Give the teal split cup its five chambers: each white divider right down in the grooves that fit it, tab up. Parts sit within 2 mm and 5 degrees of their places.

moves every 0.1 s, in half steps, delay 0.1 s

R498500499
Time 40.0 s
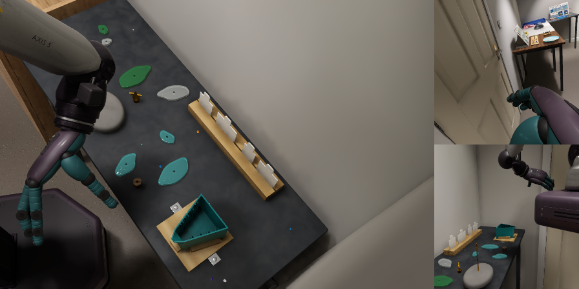C561 R463660299541560431415498448096t515488623i521606624m504606625r487607622l472604602e427558324

Rm500498500
Ri498500500m500481499r500489501l500498501
Ri496500500m500456485r500458494l502476507
Ri495500500m502444462r502436467l506446496
Rm502458456r503448447l507438468
Ri498500500m502481468r502475456l504461454
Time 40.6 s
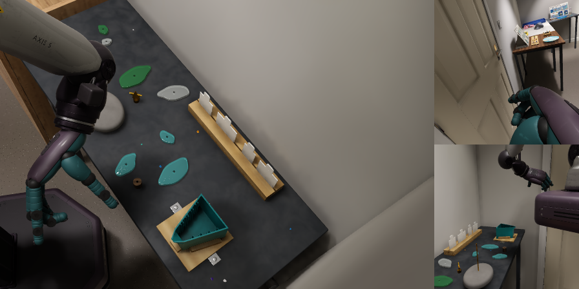C561 R463660299541560431415498448076t515488623i517605624m505553600r488551604l476564606e427558324

Rl502488462
Rm500499493
Rt500501500i499499500m500500495r500501495l501500494
R497498500505506494500t500511501i499489501l500500498
R499498502514514483500t500512501
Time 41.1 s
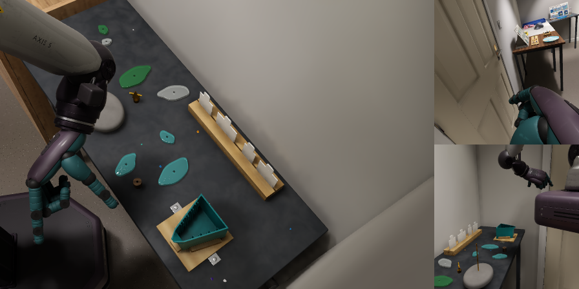C561 R463660299541560431415498448070t515489623i515604624m506544575r490540568l479539560e427558324

R502498504522522474500t500515501i500485501
R503498505526526470500t500513500i500487500
R506498508526526470500t500513500i500487500
R506500511526526470500t500513500i500488500
R509500514528528471500t500512500i500488500
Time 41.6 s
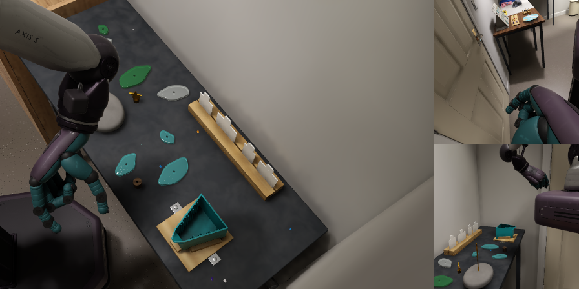C561 R464660301541563435409522464038t515510624i515582625m506544574r490540567l478539560e420555324

R511502515528528471500t500510500i500488500
R514502517528528471500t500509500i500488500
R514504520528530471500t500509500i501488500
R516506524529530472500t500509500i500495500
R520508526529530472500t500506500i500497500
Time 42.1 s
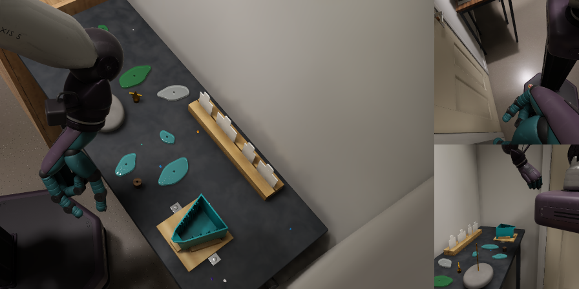C561 R467661305542568439412546490014t515525624i515564626m506543574r490540567l478539560e413553324

R523510528526530473500t500503499i500495499m500500499r500500499l501500499
R525512532526530473500t500504500i500497500m500500501l501500500
R528512535528530474500t500503499i500496499m500500499
R528514538528532474500t500506499i501495499m500500497r500500497l500500498
R531516540528532474500t500501500i500499500m501500500r501500500l500500501
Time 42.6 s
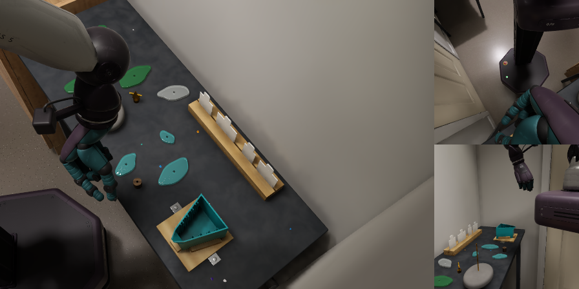C561 R472664312542571444424561520005t515532624i516560625m506544574r490540566l479539559e410552323

R534520543527532476500t500504499i500496499m500500499r500500499l500500499
R539522547527532476500t499498501i499504501m500500502r500500502l500500501
R539524550527532476500t500498501
R542524552527532476500r500500501
R543526554528532477500
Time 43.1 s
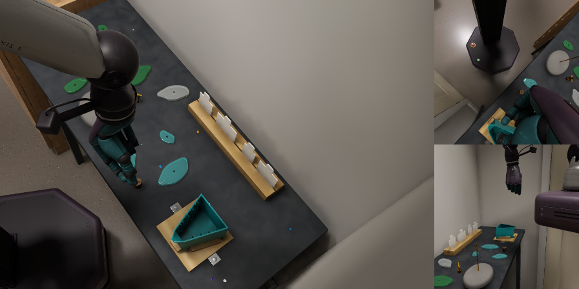C561 R480668322542574448444567550004t515532624i516560625m506544574r490540566l479539559e413553322

R546528556528534477500
R548530558528534477500
R548534561527534478500
R548534563527534478500
R550536565525534477500
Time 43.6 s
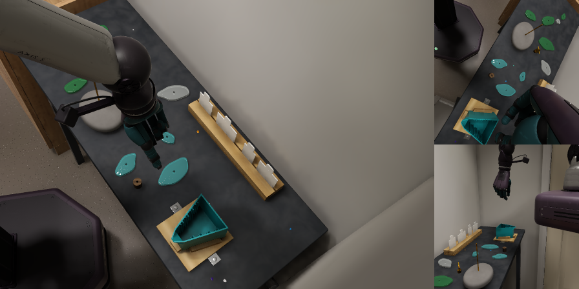C561 R490675335542577452471561573005t515532625i515561625m506544574r490540566l479539559e420556320

R551536566525536477500
R553536567527536478500
R553538567527536478500
R553538567527536478500
R553538567524536479500
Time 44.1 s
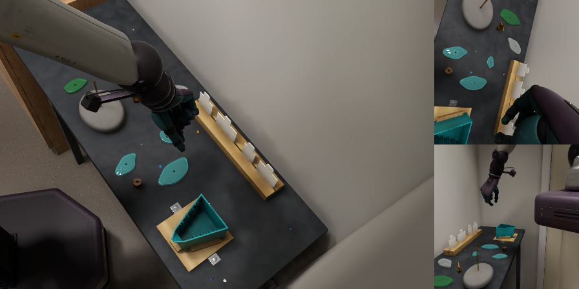C561 R502683350541580456501548588005t515532625i515561625m506544574r490540566l479539559e431560324

R551538566524536479500
R550538565524536479500
R548536563526536480500
R545534561524536479500
R542532558524538479500
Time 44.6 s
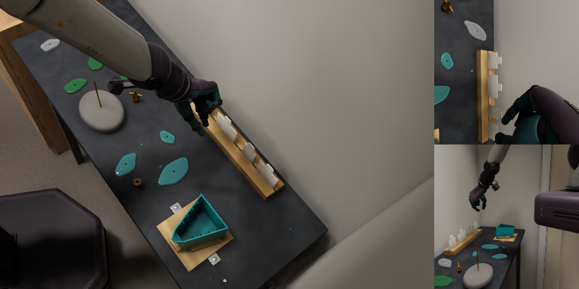C561 R513692364541582460532529590005t515532625i515561625m506544574r490540566l479539559e440566338

R539530555523538480500
R536528550523538480500
R531526546523538480500
R527522539523540480500
R522518535521540482500
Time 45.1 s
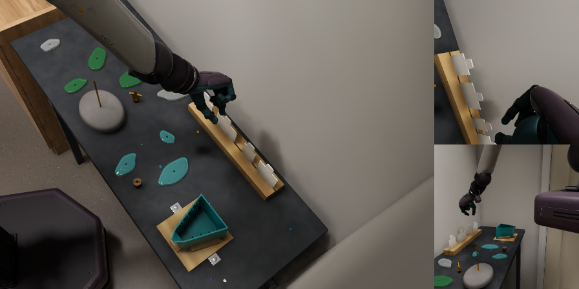C561 R522698376541583462559507581005t515532625i515561625m506544574r490540566l479539559e445574357

R518514529521540482500
R514510523520540480500
R508508515516532485500
R505504507
hold
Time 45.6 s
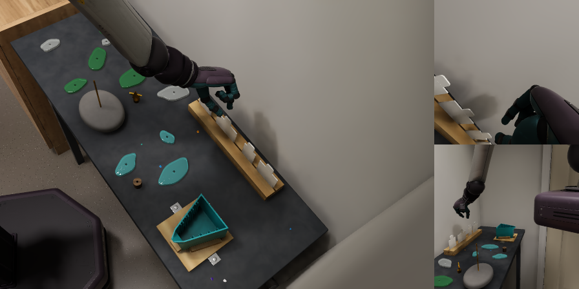C561 R525701382541583463578488561005t515532625i515561625m506544574r490540566l479539559e445581372

hold
hold
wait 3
R497496497501500498500
hold
hold
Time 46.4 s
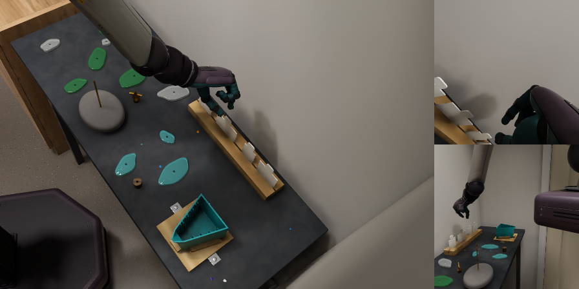C561 R525701382542583463579487560005t515532625i515561625m506544574r490540566l479539559e445581373

hold
R498500499
R505508507
R512518516
R517534523
R517548523
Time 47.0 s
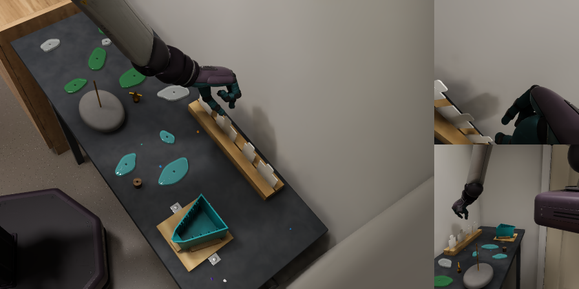C561 R527703384542583463579487560005t515532625i515561625m506544574r490540566l479539559e445583374

R514560517
R509566511
R503564505
R502558501e530548502
R500544500
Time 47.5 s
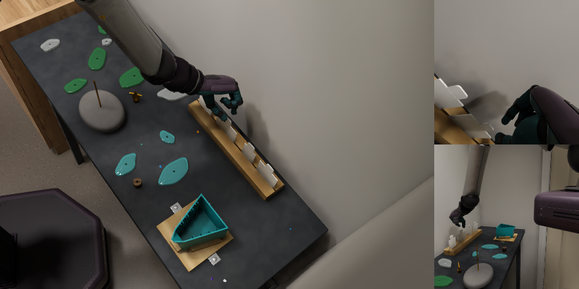C561 R529716387542583463579487560005t515532625i515561625m506544574r490540566l479539559e451594379

R500532497
R497518497
hold
hold
Rt500506500i501495500
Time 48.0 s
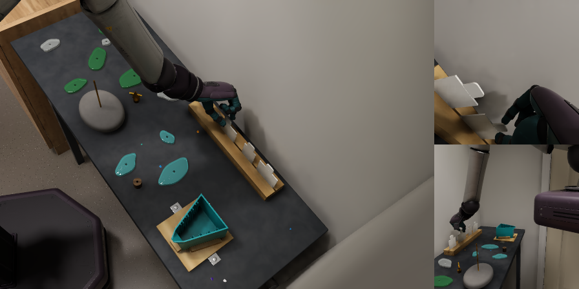C561 R529722387542583463579486560005t515532625i515561625m506544574r490540566l479539559e454599379

hold
Rt500506500i501495500
Rt500506500i501495500
Rt500505500i500495500
Rt500503500
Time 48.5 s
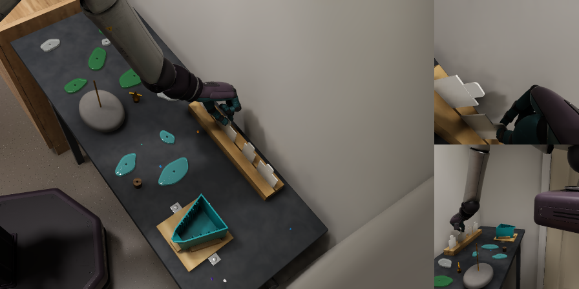C561 R529722387542583463579487560000t515539625i517555626m506544574r490540566l479539559e454599379

Rt500505498i500494498m500500499r500500499l500500499
Rt501507497i502493497m500500497r500500497l501500497
Rt501510497i502492497
Rm500500497r500500497
Rm500500497r500500497l500500498
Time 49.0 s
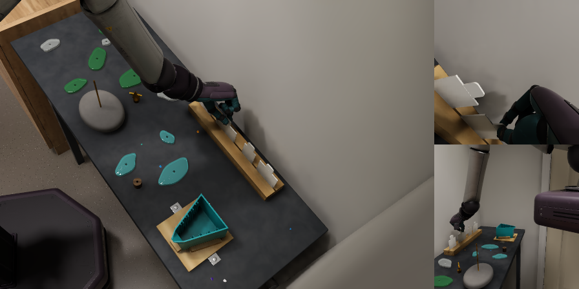C561 R529722387542583463579487560000t515541625i517554626m506544571r490540563l479539557e454599379

Rt500508498m500500497l500500498
Rm500500497r500500497l500501498
hold
Rm500500497r500501498l500501499
R498492499
R498480499
R500460497t501507497m500501500r499501499l500501499
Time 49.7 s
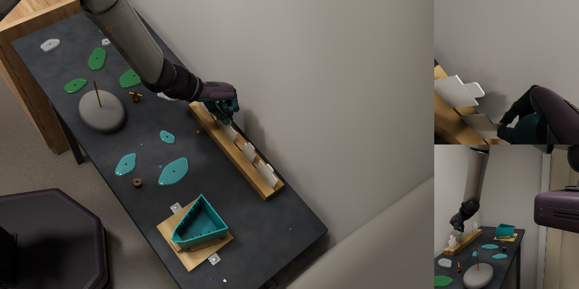C561 R529722387542583463579487560000t515541625i517554626m506544566r490541559l479540554e454599379

R500440494
R500424479
R498416451
R496420417
R491432391
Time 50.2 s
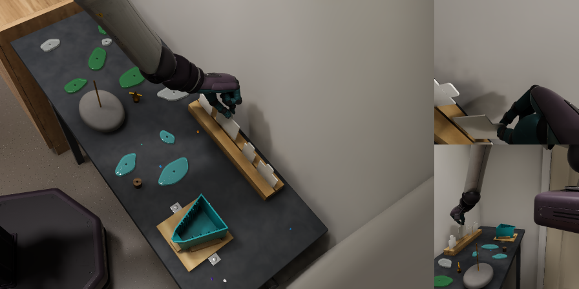C561 R529710385542583463579486560000t515541624i517554626m506545566r490541558l478541553e450589376

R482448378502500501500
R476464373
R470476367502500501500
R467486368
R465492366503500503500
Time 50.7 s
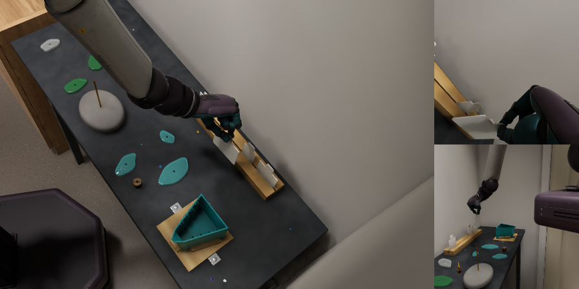C561 R526699360542583464579486560000t515541624i517554626m506545566r490541558l478541553e449577355

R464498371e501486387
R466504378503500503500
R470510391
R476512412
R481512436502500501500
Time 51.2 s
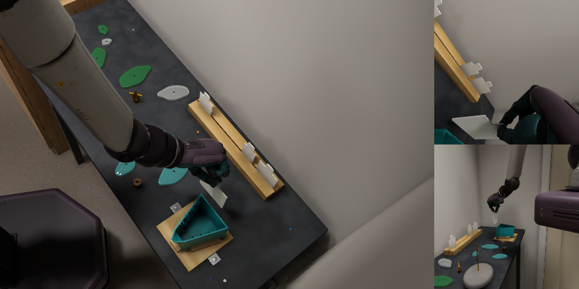C561 R519699333540584465579487560000t515541624i517554626m506545566r490541558l478541553e450574333

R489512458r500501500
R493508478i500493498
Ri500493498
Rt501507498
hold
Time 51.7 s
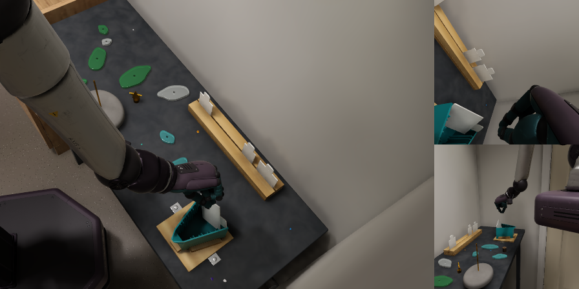C561 R517701324540585466579487560000t515542624i516552626m506545566r490542558l478541553e451575326

hold
R505498497511502512500t501506498i501494498
R512498495521502524500t501500499i500500499m500499504r500499503l501498502
R519498490529504531500t501492500i499508500m500499507l500499503
R520500489531504535500t501490500i499510500m500499508r501497505l501498506
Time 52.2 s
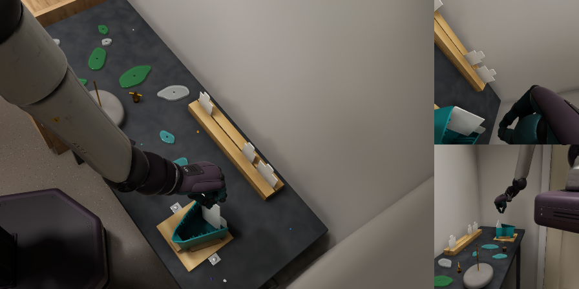C561 R518702324532590472581489558000t514541624i516553626m506544568r490541560l479540554e449575322

R522502490531504535500m500500502
R525504487528506532500m500500502r500499503
R527504484529506531500t500499500
R529506482529506531500r500501501l500500501
R530508481533506532500r500501501
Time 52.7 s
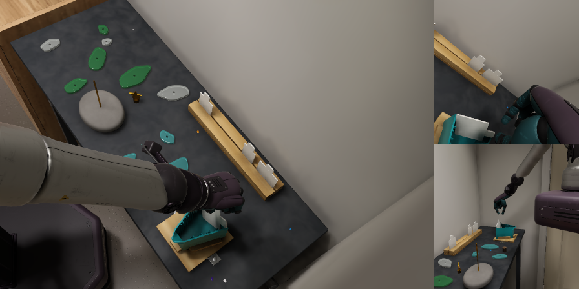C561 R523704323507599491584499554006t515532624i516562626m506543574r490539564l479539559e443585289

R529512485533506532500r500501501
R525522490534504535500
R524530494534504535500r500500501
R521538494532504533500
R517542496529504531500
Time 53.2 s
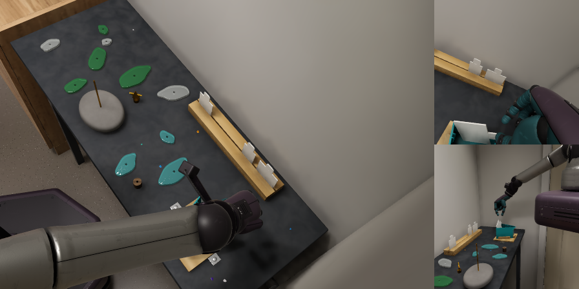C561 R528708321482597515586508551006t515532624i516562626m506543574r490540566l479539560e440616267

R508534497520502523500
R503520500
hold
hold
hold
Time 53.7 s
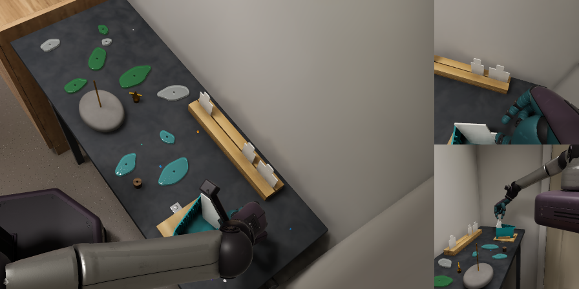C561 R530714321470592526585513551006t515532624i516562626m506543574r490540566l479539560e444629268

hold
hold
R497498503
hold
R497498503
R497498503
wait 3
R496510499
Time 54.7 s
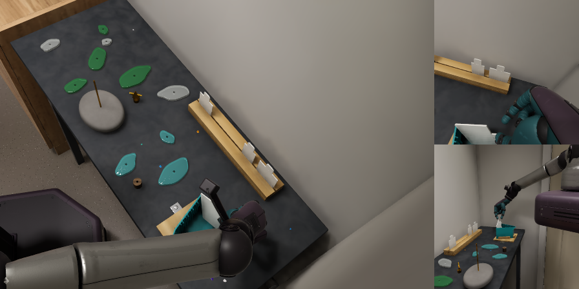C561 R529714321470592526585513551006t515532624i516562626m506543574r490540566l479539560e445629268

R494522498
R493532496
R494534495
R493530496
R494522498
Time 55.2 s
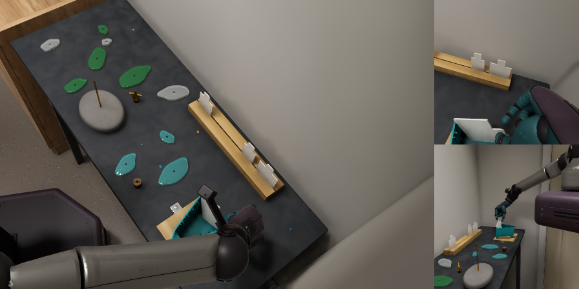C561 R529719320470592526585513551006t515532624i516562626m506543574r490540566l479539560e445632268

R494512500
hold
R497500500
Rt500504500i500495500
hold
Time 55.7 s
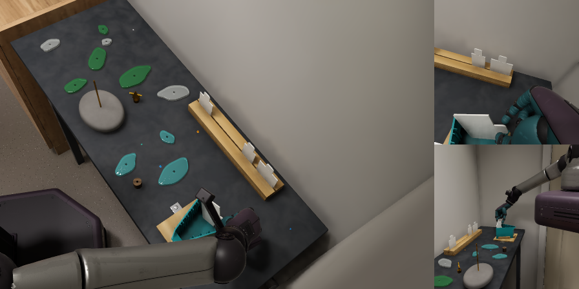C561 R528721320471592526585513551006t515532624i516562626m506543574r490540566l479539560e445633268

Rt500504500i501494500
Rt500504500i501494500
Rt500504500i501494500
Rt500504500i501494499
Rt500504500i500496499
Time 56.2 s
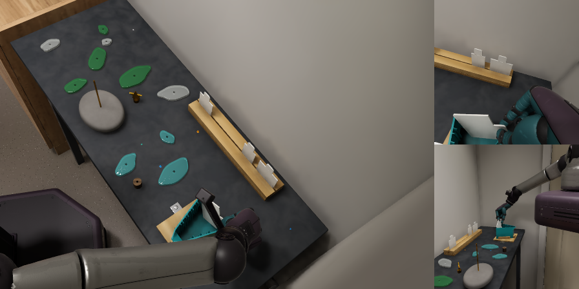C561 R528721320471592526585513551000t515538624i516554626m506543574r490540566l479539560e445634268

Rt500502499i500496499
Rt501506497i501492497m500500498r500500498l500500498
Rm500500497r500500497
Rt501507498m500500497l501500497
Rm500500497r500500497
